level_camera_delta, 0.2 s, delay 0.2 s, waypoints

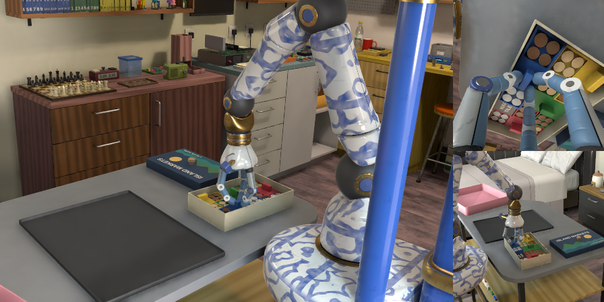R 57 554 1184, 5 100 -5, -63 7 77, 16, tips 0 -18 146, 12 8 145, -12 8 145. Base. Camera 1468, 2 34 94, 100 -5 0

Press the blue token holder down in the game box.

R501492501500500499499t500499500i500500500m500500500 B500500500
